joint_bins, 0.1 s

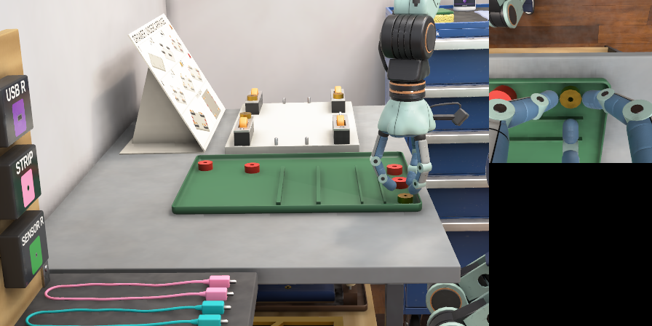R joints -58 25 113 -16 37 4, 217 382 799, 1 0 -100, 41 91 1, 30, tips 0 -24 146, 20 12 146, -20 11 146. Torso joints 159. Base. Camera 217 1754 1238, 19 -94 -28, -98 -19 -4

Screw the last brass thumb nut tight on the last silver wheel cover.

128 129 128 128 127 128 55 128 128 128 128 128 128 128 128 128 128 128 128 128
